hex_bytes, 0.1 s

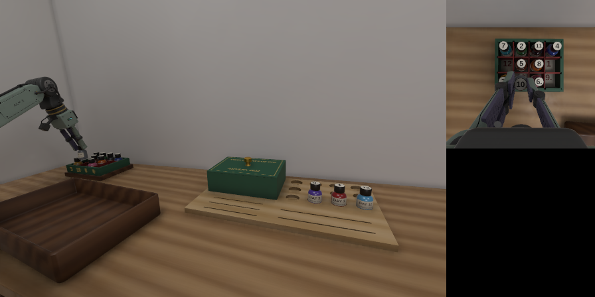R -607 156 887, 14 93 35, 92 1 -39, 22. Base. Camera 293, -1 23 97, 100 6 0

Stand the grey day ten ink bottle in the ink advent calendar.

7BC8058B0800800800E54800800800
